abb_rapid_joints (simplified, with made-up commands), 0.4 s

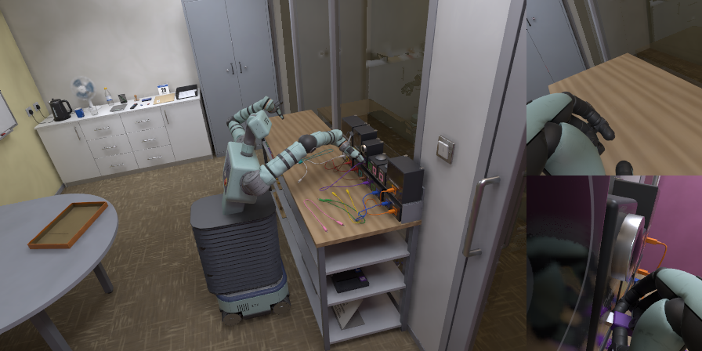R joints 138 21 -125 60 -124 106 -54, 722 -99 130, 59 -12 -80, -3 -99 13, 0, tips 7 35 87, 14 55 92, 5 38 54. L joints 141 129 -86 131 -156 131 -113, 422 481 242, 52 -5 -85, -10 -100 0, 15, tips 14 -20 91, 14 -59 92, 6 -36 62. Torso joints 96. Base. Camera 41 -1587 1013, 8 87 -49, 98 -16 -13
T_ROB_R: MoveAbsJ [138.4,21.5,-125.1,59.8,-124.4,106.1,-54.0], v10, fine, tool0;
T_ROB_R: g_MoveTo 0.0;
T_ROB_R: Set_thumb [6.8,35.0,87.1];
T_ROB_R: Set_index [14.4,54.6,92.3];
T_ROB_R: Set_middle [4.7,38.3,53.7];
T_ROB_L: MoveAbsJ [141.0,128.6,-85.5,130.6,-155.5,130.8,-112.7], v10, fine, tool0;
T_ROB_L: g_MoveTo 14.9;
T_ROB_L: Set_thumb [14.0,-20.0,90.6];
T_ROB_L: Set_index [14.0,-58.9,91.7];
T_ROB_L: Set_middle [5.6,-36.1,62.3];
Set_torso [95.7];
Set_base [0.0,0.0,0.0];

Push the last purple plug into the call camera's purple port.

T_ROB_R: MoveAbsJ [138.4,21.5,-125.0,60.0,-124.6,105.6,-53.7], v10, fine, tool0;
T_ROB_R: Set_thumb [17.9,55.0,71.1];
T_ROB_R: Set_index [22.4,23.6,67.2];
T_ROB_R: Set_middle [5.1,37.9,52.3];
T_ROB_L: MoveAbsJ [141.1,128.7,-85.4,130.5,-155.5,130.8,-112.9], v10, fine, tool0;
T_ROB_L: Set_thumb [14.1,-19.9,90.6];
T_ROB_L: Set_index [14.2,-58.9,91.7];
T_ROB_L: Set_middle [5.6,-36.2,61.7];
Set_base [-0.2,-0.1,0.0];
